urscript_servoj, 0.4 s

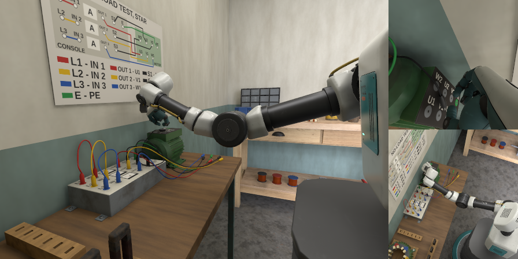R joints 72 -6 50 -38 -80 -6, 723 -289 181, -7 -57 -82, 99 -12 0, 7, tips 17 31 106, 18 63 108, 7 43 74, -10 40 66, -21 40 59. Torso joints 246. Base. Camera 176 367 306, 50 -85 -17, -86 -51 -2
servoj([1.2543, -0.1051, 0.8763, -0.6666, -1.3896, -0.1077])
rq_move(236)
set_thumb([0.017, 0.031, 0.106])
set_index([0.018, 0.063, 0.108])
set_middle([0.007, 0.043, 0.074])
set_ring([-0.010, 0.040, 0.066])
set_little([-0.021, 0.040, 0.059])
set_torso([0.246])
set_base([0.000, 0.000, 0.0000])

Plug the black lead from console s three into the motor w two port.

servoj([1.2052, -0.1059, 0.8848, -0.6647, -1.3518, -0.0749])
rq_move(240)
set_thumb([0.017, 0.034, 0.106])
set_index([0.018, 0.061, 0.108])
set_middle([0.007, 0.044, 0.074])
set_base([0.000, 0.000, -0.0001])
